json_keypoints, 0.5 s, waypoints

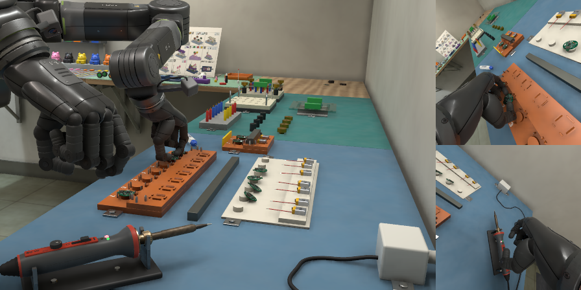R 467 -257 892, 0 0 -100, 100 0 0, 15, tips 17 26 107, 18 68 108, 6 43 74, -10 40 66, -22 39 60. L 425 172 793, 0 1 -100, -20 -98 -1, 9, tips 18 -29 106, 18 -63 108, 6 -44 65, -10 -42 58, -22 -41 53. Base. Camera 726 -720 1066, -22 94 -25, 97 23 3
{"right": {"points": [466.6, -257.1, 1012.2, 449.6, -257.2, 892.1, 484.3, -257.2, 892.2], "thumb": [17.4, 26.0, 106.7], "index": [17.6, 68.1, 108.3], "middle": [6.4, 43.4, 74.0], "ring": [-10.1, 40.5, 65.7], "little": [-21.5, 39.0, 59.7]}, "left": {"points": [425.4, 171.6, 912.6, 422.2, 158.1, 792.5, 428.1, 186.6, 792.7], "thumb": [17.5, -29.5, 106.4], "index": [17.6, -63.5, 107.8], "middle": [6.4, -43.8, 65.1], "ring": [-9.8, -42.4, 57.9], "little": [-21.8, -40.7, 52.7]}, "base": [0.0, 0.0, 0.000]}

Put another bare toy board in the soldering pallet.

{"right": {"points": [466.7, -257.3, 1011.8, 449.5, -257.5, 891.7, 484.5, -257.5, 891.8], "thumb": [17.3, 26.1, 106.7], "middle": [6.4, 43.4, 74.1], "ring": [-10.1, 40.5, 65.8], "little": [-20.9, 39.1, 59.2]}, "left": {"points": [425.7, 172.0, 911.7, 422.1, 157.7, 791.6, 428.4, 188.0, 791.8], "thumb": [17.5, -28.6, 106.3], "index": [17.8, -65.1, 107.7], "middle": [6.4, -43.8, 65.0], "ring": [-9.8, -42.6, 57.8], "little": [-21.5, -40.7, 52.7]}, "base": [0.0, 0.1, 0.000]}
